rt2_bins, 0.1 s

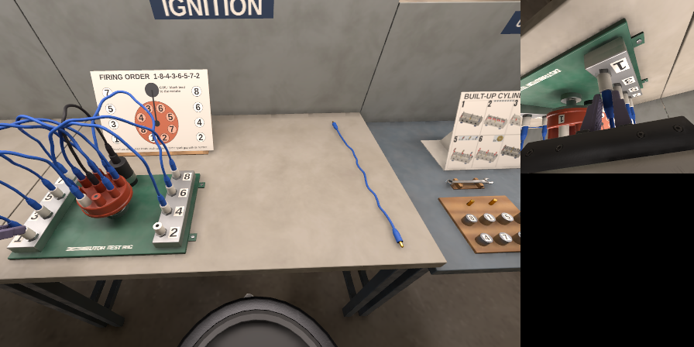R 571 614 100, 67 -17 -72, 25 97 1, 18. Base. Head -2 47. Camera 250 -2 634, 68 -2 -73, -3 -100 0

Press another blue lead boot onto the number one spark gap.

0 128 128 128 128 128 128 185 128 128 128 128 128
